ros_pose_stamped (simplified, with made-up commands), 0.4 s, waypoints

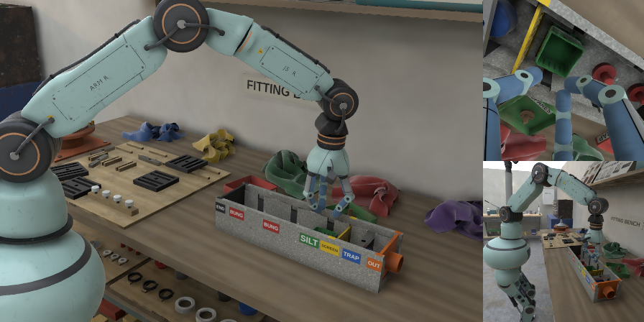R 426 -421 119, 1 4 -100, 0 100 4, 20, tips 0 -34 147, 9 5 147, -9 5 146. Base. Camera -473 -834 616, 76 54 -37, 59 -81 2
pose: {position: {x: 0.4264, y: -0.4205, z: 0.1186}, orientation: {x: 0.000, y: 1.000, z: 0.022, w: 0.005}}
gripper: {position: 0.0199}
thumb: {thumb_x: 0.0000, thumb_y: -0.0343, thumb_z: 0.1468}
index: {index_x: 0.0085, index_y: 0.0046, index_z: 0.1466}
middle: {middle_x: -0.0086, middle_y: 0.0048, middle_z: 0.1465}
base: {forward: 0.0000, left: 0.0000, turn_left: 0.000}

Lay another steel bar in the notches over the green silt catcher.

pose: {position: {x: 0.4384, y: -0.3019, z: 0.1244}, orientation: {x: 0.000, y: 1.000, z: 0.022, w: 0.005}}
gripper: {position: 0.0203}
thumb: {thumb_x: 0.0000, thumb_y: -0.0342, thumb_z: 0.1469}
index: {index_x: 0.0086, index_y: 0.0047, index_z: 0.1466}
middle: {middle_x: -0.0081, middle_y: 0.0048, middle_z: 0.1465}
base: {forward: 0.0000, left: -0.0002, turn_left: 0.000}
